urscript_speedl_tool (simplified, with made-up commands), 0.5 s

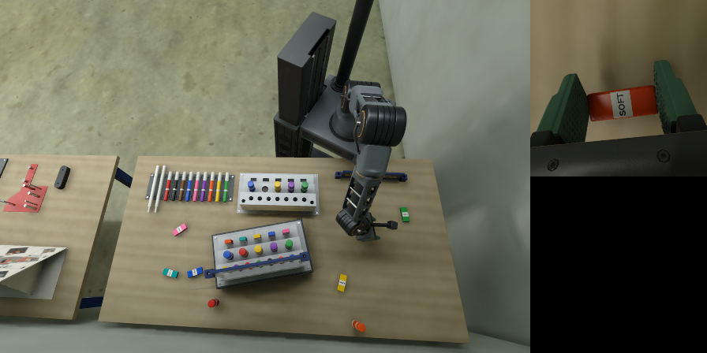R 333 1019 193, 60 80 2, 6 -3 -100, 57. Base. Camera 1934, -6 92 38, 100 6 0

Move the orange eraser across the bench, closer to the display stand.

speedl(in_tool([-0.007, -0.101, -0.007, 0.47, 0.06, -0.56]), a=5)
rq_move(128)
set_base([0.000, 0.000, 0.000])
